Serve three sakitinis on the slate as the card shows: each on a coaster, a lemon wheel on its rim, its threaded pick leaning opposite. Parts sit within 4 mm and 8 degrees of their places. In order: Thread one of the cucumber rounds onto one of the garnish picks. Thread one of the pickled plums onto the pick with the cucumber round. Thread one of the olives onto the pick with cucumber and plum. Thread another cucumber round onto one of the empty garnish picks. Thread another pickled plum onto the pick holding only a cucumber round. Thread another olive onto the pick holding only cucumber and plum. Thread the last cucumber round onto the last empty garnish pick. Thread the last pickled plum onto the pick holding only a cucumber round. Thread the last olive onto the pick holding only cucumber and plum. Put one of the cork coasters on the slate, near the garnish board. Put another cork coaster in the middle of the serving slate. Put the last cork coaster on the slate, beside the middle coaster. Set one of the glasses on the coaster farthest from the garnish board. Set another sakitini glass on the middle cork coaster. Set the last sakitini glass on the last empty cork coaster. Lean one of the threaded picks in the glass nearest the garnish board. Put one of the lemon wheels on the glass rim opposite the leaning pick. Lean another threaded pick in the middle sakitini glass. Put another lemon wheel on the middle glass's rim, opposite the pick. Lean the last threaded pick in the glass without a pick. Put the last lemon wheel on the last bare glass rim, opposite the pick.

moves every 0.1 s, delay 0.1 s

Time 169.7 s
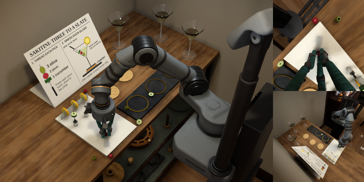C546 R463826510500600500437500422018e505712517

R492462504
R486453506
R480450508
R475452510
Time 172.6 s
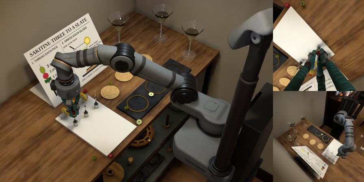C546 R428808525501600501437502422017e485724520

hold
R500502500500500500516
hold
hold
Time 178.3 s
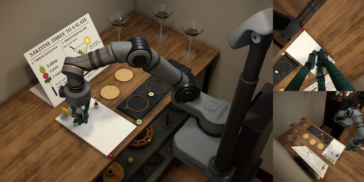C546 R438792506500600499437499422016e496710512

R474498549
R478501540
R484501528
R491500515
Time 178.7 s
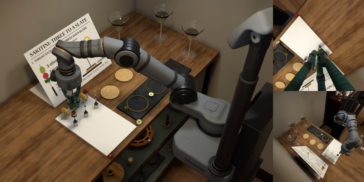C546 R429791523500600499437499422016e488718518

R496500507
R498500503
hold
hold
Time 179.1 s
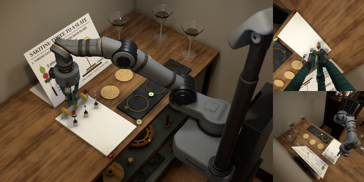C546 R428791525500600500437500422016e487719519

hold
hold
R500507499500500499500
R500515498501500497500
R499518499
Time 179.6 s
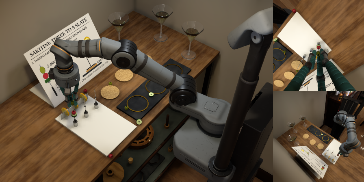C546 R428794525502600500437501422016e485721518

R499516499
R501516500500500500500
R501516501
R500513501e500507504
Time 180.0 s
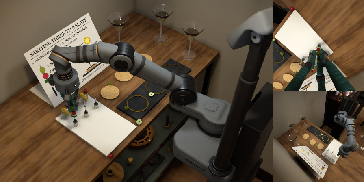C546 R428802525503600501438503422016e484723519

R499508500
R500504500
hold
hold
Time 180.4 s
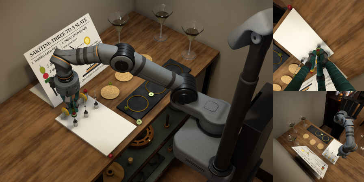C546 R428803525502600501437502422016e485724519

hold
R500502500500500499522
hold
hold
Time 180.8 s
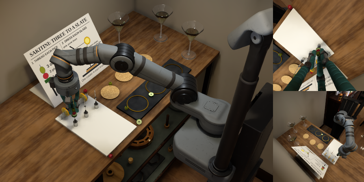C546 R428804525503600501437503422024e484724519

hold
hold
hold
R500493500
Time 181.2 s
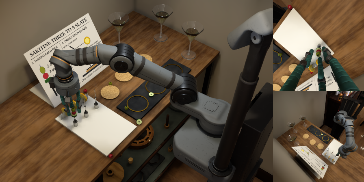C546 R428804525503600501437503422038e484724519

R499481500
R505470500501501501500
R516465500504502501500
R532471501506504501500
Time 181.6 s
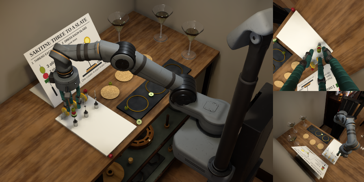C546 R431793525502600503436504423038e488718518

R547484502508505501500
R556495503508505501500
R559499503507505500500
R559502502507505500500
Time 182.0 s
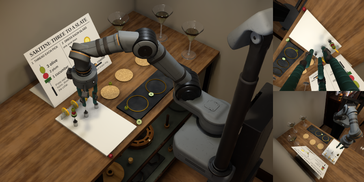C546 R453789526499599515431510429038e510702518

R558505502507506501500
R557510502508506501500
R555518502508505501500
R549528502508505501500
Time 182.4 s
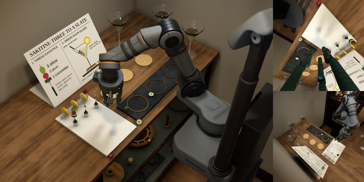C546 R477793527497596526425515436038e530694519

R544536502507506501500
R539542502507506501500
R535545502507505502500
R530540501506504502500
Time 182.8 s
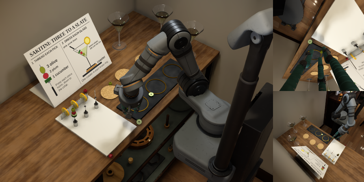C546 R495811527497593538420520444038e530696514

R523530500504504502500e492514487
R514519500
R507509500500501501500
R502503500500501500500e503503500
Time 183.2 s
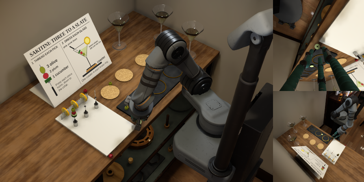C546 R502820527496591542417520448038e527701509

R500502500
hold
hold
hold
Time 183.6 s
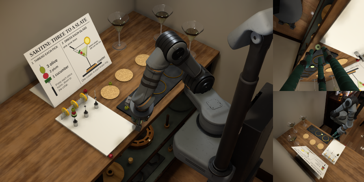C546 R502821527496591542417521448038e528701509

hold
R499507505500494500500
R498514510500489500500
R499518510500492500500
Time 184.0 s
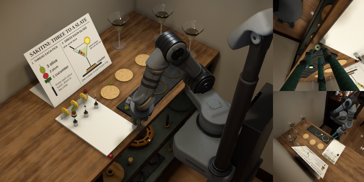C546 R501824530493591542422521442038e527703510

R499516508
R499509504
R499503501
hold
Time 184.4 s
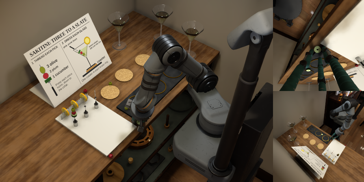C546 R501828532492591542423521440038e525706510

hold
R500500500500500500488
hold
hold
hold
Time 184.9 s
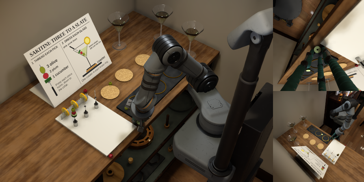C546 R501828532492591541423521440030e525706510

hold
hold
R500498500500500500496
R499488498499501501500
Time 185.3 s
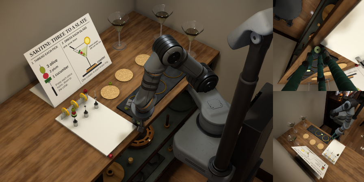C546 R501828532492591541423521440028e525706510

R496477497497503503500
R489465499493510508500e531478523
R481457502489517512500
R475454504486521514500
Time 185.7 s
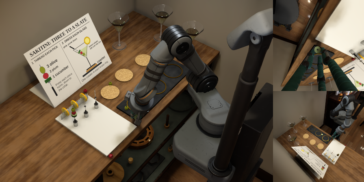C546 R496814531487593534414506450028e537697519

R470455504484523515500
R463460504482524514500
R457466505480525513500
R450476507479526512500
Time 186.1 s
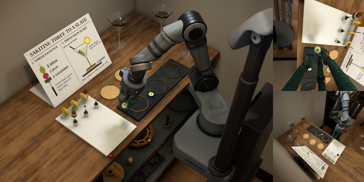C546 R481796533477596514403479486028e547693529

R446486508479525511500
R444494509480524510500
R443498510480523509500
R444499509479522507500
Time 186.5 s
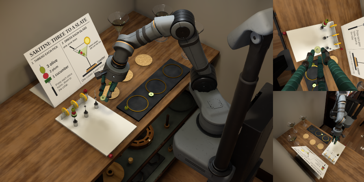C546 R458792537466594495409469529028e535697535

R446499508479520505500
R457500506483516504500
R470500505488512503500
R484499502494507502500
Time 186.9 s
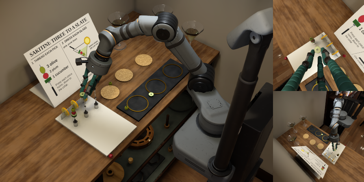C546 R439792540459589481421476557028e523705541

R493500500497503501500
hold
hold
hold
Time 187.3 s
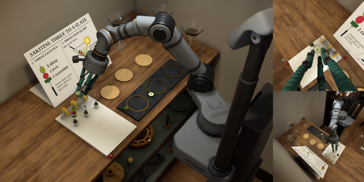C546 R437792540458588479423477559028e522705541

hold
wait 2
R507505501500500498500
R514510502501500496500
R513513502501500496500
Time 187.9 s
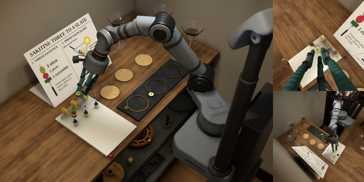C546 R439794540459589480422478559028e522705542

R509514501
R504517500
R501519500500500499500
R500521500
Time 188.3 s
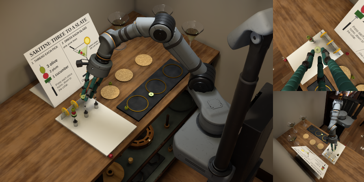C546 R443800541462590480422480559028e521707542

R500523500e496511503
R501521500
R500516500
R500512500
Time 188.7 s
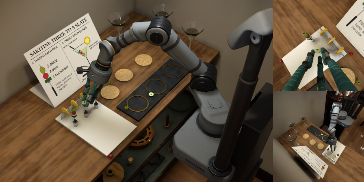C546 R443809541463591480422481559028e518711543

R500509500
hold
hold
hold
